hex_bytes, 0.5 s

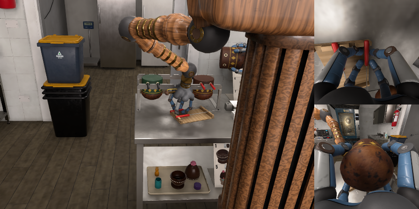R 461 359 1512, -99 0 14, 10 71 70, 125, tips 0 -70 179, 71 1 179, 0 74 179, -72 1 179. L 153 668 1442, -11 96 27, -91 -21 35, 34, tips 0 27 179, 28 0 179, 0 -27 179, -26 0 179. Base. Camera 697, 1 41 91, 100 -3 0

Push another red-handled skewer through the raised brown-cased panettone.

8008008008008008007068008008008008008008008008008008008008058057FE800800800E8380078A80175B7FF7E880286E802868800800800800800
